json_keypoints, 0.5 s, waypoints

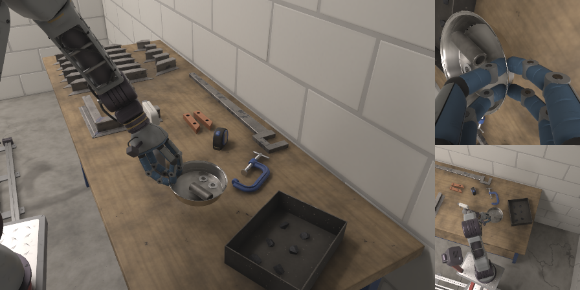R 653 185 1035, 39 -35 -85, -75 42 -52, 0, tips 17 -6 146, 18 6 146, -18 6 146, -18 -7 146. Base. Camera 504 -559 1623, 29 78 -55, 94 -34 0
{"arm": {"points": [605.8, 226.4, 1137.6, 660.4, 180.5, 1040.5, 645.5, 188.9, 1030.2], "thumb": [17.3, -6.0, 146.5], "index": [18.4, 6.4, 146.3], "middle": [-18.4, 5.6, 145.6], "ring": [-18.4, -7.2, 146.4]}, "base": [0.0, 0.0, 0.000]}

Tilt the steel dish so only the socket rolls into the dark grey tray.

{"arm": {"points": [662.0, 141.4, 1145.2, 726.2, 107.1, 1049.3, 710.0, 112.0, 1038.8], "thumb": [18.3, 24.1, 126.7], "index": [18.4, -34.6, 115.5], "middle": [-18.4, -31.5, 118.6], "ring": [-18.4, 32.8, 114.4]}, "base": [0.0, 0.1, 0.000]}
